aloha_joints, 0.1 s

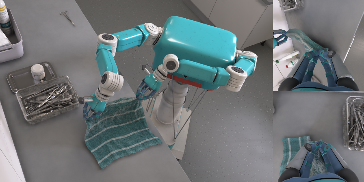R joints 100 57 -68 63 -110 96 22, 651 -394 1038, 36 -34 -87, -93 -10 -35, 0, tips 0 -3 123, 5 0 126, 0 9 124, -8 0 123. L joints 121 11 -74 71 -97 66 -84, 473 -210 1041, 48 -42 -77, -87 -16 -46, 0, tips 0 8 123, 5 0 125, 0 -6 125, -9 0 123. Torso joints 320. Camera 1190 -159 2030, -60 -6 -80, -27 95 13
[2.116, 0.188, -1.290, 1.240, -1.692, 1.143, -1.467, 0.00, 0.000, 0.008, 0.123, 0.005, 0.000, 0.125, 0.000, -0.006, 0.125, -0.009, 0.000, 0.123, 1.741, 0.992, -1.195, 1.098, -1.928, 1.672, 0.377, 0.00, 0.000, -0.003, 0.123, 0.005, 0.000, 0.126, 0.000, 0.009, 0.124, -0.008, 0.000, 0.123, 0.320]

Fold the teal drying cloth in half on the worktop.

[2.110, 0.192, -1.287, 1.234, -1.682, 1.145, -1.480, 0.00, 0.000, -0.020, 0.101, -0.032, 0.000, 0.085, 0.000, 0.033, 0.084, 0.028, 0.000, 0.089, 1.742, 0.985, -1.196, 1.092, -1.929, 1.671, 0.378, 0.00, 0.000, 0.025, 0.099, -0.036, 0.000, 0.084, 0.000, -0.030, 0.087, 0.030, 0.000, 0.087, 0.320]
